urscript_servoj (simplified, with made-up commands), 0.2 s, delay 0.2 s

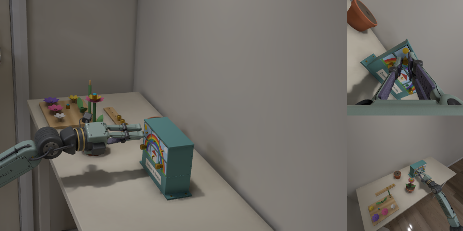R joints 86 55 -69 112 64 -29 117, 841 -205 126, 97 23 0, 12 -48 87, 14. Torso joints 568. Base. Camera 683 -1509 746, 18 90 -39, 98 -17 8
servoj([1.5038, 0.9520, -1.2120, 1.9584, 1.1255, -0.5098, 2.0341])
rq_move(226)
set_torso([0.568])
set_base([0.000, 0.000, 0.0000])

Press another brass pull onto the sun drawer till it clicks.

servoj([1.4938, 0.9577, -1.2138, 1.9407, 1.1517, -0.4913, 2.0101])
rq_move(255)
